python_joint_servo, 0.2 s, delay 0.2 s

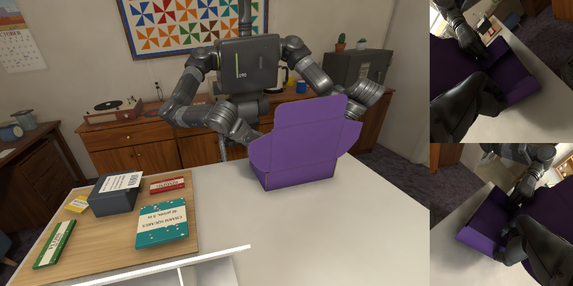R joints 57 31 -49 78 90 -76 -57, 521 -108 66, 7 10 -99, 2 99 10, 21, tips 15 22 124, 16 72 125, 7 44 67, -10 41 60, -21 40 54. L joints 48 19 -29 81 67 -91 -55, 517 103 57, 7 1 -100, -5 100 0, 0, tips 16 -37 124, 17 -55 125, 7 -45 62, -10 -43 56, -22 -41 51. Torso joints 340. Base. Camera 1023 -314 458, -87 9 -49, 16 98 -10
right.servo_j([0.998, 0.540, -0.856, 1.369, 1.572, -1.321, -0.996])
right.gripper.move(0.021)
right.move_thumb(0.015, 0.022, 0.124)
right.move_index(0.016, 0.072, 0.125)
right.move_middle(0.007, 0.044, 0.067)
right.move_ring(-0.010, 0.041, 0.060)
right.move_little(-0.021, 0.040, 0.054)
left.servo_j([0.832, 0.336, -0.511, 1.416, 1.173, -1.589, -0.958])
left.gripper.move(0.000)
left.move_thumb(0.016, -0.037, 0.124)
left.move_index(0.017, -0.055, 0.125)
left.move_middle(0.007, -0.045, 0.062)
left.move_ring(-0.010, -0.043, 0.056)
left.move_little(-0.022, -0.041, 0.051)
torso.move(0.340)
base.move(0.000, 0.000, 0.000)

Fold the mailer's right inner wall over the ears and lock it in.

right.servo_j([0.966, 0.552, -0.821, 1.350, 1.620, -1.307, -1.051])
right.gripper.move(0.000)
right.move_thumb(0.016, 0.032, 0.122)
right.move_index(0.016, 0.061, 0.123)
right.move_middle(0.007, 0.044, 0.065)
right.move_ring(-0.010, 0.042, 0.057)
right.move_little(-0.021, 0.041, 0.053)
left.servo_j([0.828, 0.336, -0.513, 1.411, 1.171, -1.586, -0.962])
left.gripper.move(0.001)
left.move_thumb(0.020, -0.057, 0.116)
left.move_index(0.020, -0.036, 0.117)
left.move_middle(0.006, -0.044, 0.063)
left.move_ring(-0.010, -0.043, 0.055)
left.move_little(-0.021, -0.041, 0.051)
